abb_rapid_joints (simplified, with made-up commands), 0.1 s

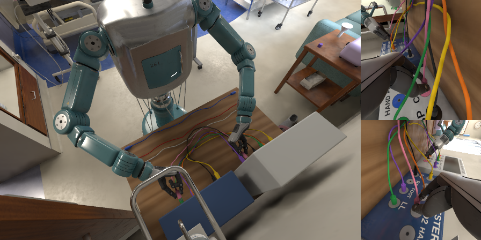R joints 53 47 -49 88 83 -33 -91, 646 -226 918, 82 0 -57, 0 100 0, 2, tips 15 35 125, 16 59 126, 6 45 63. L joints 55 33 -63 82 56 -22 -68, 647 115 847, 82 1 -57, -1 100 0, 2, tips 15 -35 124, 15 -60 126, 7 -45 62. Torso joints 287. Base. Camera 728 -239 1582, -45 24 -86, 51 86 -3
T_ROB_R: MoveAbsJ [53.1,47.2,-49.5,88.4,82.7,-32.6,-91.4], v10, fine, tool0;
T_ROB_R: g_MoveTo 2.5;
T_ROB_R: Set_thumb [15.4,34.6,124.5];
T_ROB_R: Set_index [15.5,59.4,126.0];
T_ROB_R: Set_middle [6.5,44.7,63.1];
T_ROB_L: MoveAbsJ [54.6,33.1,-62.9,82.2,55.6,-22.5,-68.0], v10, fine, tool0;
T_ROB_L: g_MoveTo 2.5;
T_ROB_L: Set_thumb [15.0,-35.0,124.2];
T_ROB_L: Set_index [15.5,-60.2,125.7];
T_ROB_L: Set_middle [6.6,-44.9,62.5];
Set_torso [286.6];
Set_base [0.0,0.0,0.0];

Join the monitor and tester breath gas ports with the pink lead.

T_ROB_R: MoveAbsJ [53.6,46.4,-49.4,86.9,83.5,-33.0,-92.7], v60, fine, tool0;
T_ROB_R: g_MoveTo 0.0;
T_ROB_R: Set_thumb [16.3,44.7,121.6];
T_ROB_R: Set_index [16.6,49.0,122.8];
T_ROB_L: MoveAbsJ [55.8,32.9,-64.0,81.0,58.1,-21.9,-69.8], v50, fine, tool0;
T_ROB_L: g_MoveTo 0.0;
T_ROB_L: Set_thumb [16.1,-42.6,122.0];
T_ROB_L: Set_index [16.6,-52.2,122.9];
T_ROB_L: Set_middle [6.5,-45.0,62.9];
